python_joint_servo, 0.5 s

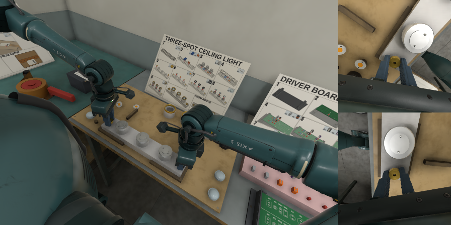R joints 101 45 -114 125 -94 72 151, 353 -158 45, 0 0 -100, 95 32 0, 22. L joints 104 43 -118 125 -92 69 -168, 355 156 44, 0 0 -100, -92 -38 0, 23. Torso joints 305. Base. Camera 87 -194 512, 66 28 -70, 49 -86 13
right.servo_j([1.756, 0.784, -1.990, 2.186, -1.633, 1.260, 2.631])
right.gripper.move(0.022)
left.servo_j([1.813, 0.754, -2.059, 2.175, -1.604, 1.205, -2.939])
left.gripper.move(0.023)
torso.move(0.305)
base.move(0.000, 0.000, 0.000)

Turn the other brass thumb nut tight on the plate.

right.servo_j([1.756, 0.784, -1.990, 2.187, -1.633, 1.259, 2.606])
right.gripper.move(0.000)
left.servo_j([1.800, 0.760, -2.043, 2.176, -1.612, 1.216, -2.579])
left.gripper.move(0.038)
